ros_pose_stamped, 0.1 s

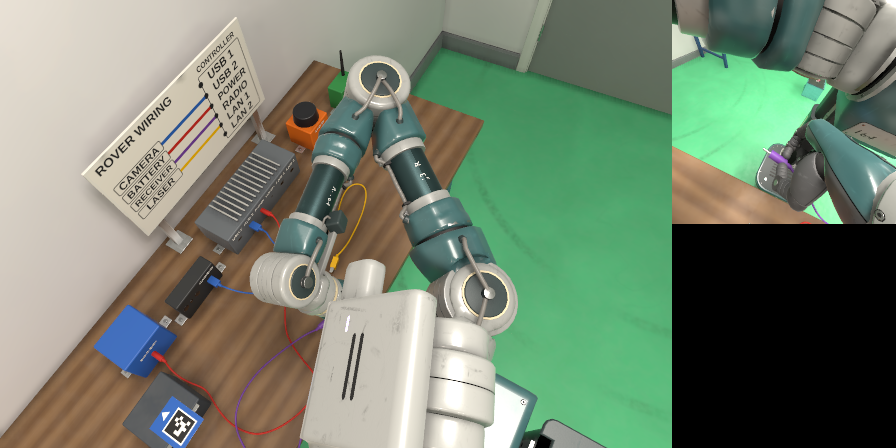R 204 -138 1078, 14 -32 -94, -99 -2 -14, 1, tips 19 35 107, 18 56 108, 7 46 62, -10 43 56, -22 42 51. Base. Camera 66 55 1804, 32 -35 -88, -85 -52 -11
pose: {position: {x: 0.2038, y: -0.1377, z: 1.0782}, orientation: {x: 0.695, y: -0.697, z: 0.167, w: 0.065}}
gripper: {position: 0.0011}
thumb: {thumb_x: 0.0191, thumb_y: 0.0348, thumb_z: 0.1066}
index: {index_x: 0.0185, index_y: 0.0563, index_z: 0.1081}
middle: {middle_x: 0.0067, middle_y: 0.0455, middle_z: 0.0620}
ring: {ring_x: -0.0097, ring_y: 0.0430, ring_z: 0.0557}
little: {little_x: -0.0216, little_y: 0.0418, little_z: 0.0509}
base: {forward: 0.0000, left: 0.0000, turn_left: 0.000}

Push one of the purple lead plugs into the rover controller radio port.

pose: {position: {x: 0.2034, y: -0.1376, z: 1.0790}, orientation: {x: 0.695, y: -0.697, z: 0.167, w: 0.066}}
gripper: {position: 0.0003}
thumb: {thumb_x: 0.0199, thumb_y: 0.0410, thumb_z: 0.1041}
index: {index_x: 0.0196, index_y: 0.0498, index_z: 0.1045}
middle: {middle_x: 0.0067, middle_y: 0.0451, middle_z: 0.0624}
ring: {ring_x: -0.0099, ring_y: 0.0434, ring_z: 0.0561}
little: {little_x: -0.0211, little_y: 0.0417, little_z: 0.0513}
base: {forward: 0.0000, left: 0.0001, turn_left: 0.000}
